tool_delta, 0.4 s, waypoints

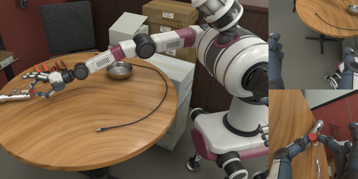R -460 645 890, -92 31 -24, -37 -90 23, 11, tips 0 -15 144, 23 77 145, 0 14 146, -23 78 145. L 360 424 469, -79 52 33, 38 -2 93, 126, tips 0 76 145, 23 -74 147, 0 -74 147, -23 -74 147. Camera 1464, 0 58 81, 100 -1 0

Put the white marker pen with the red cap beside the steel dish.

R499489500500500500489t500519490i500500500m500471485r500501500 L500500500
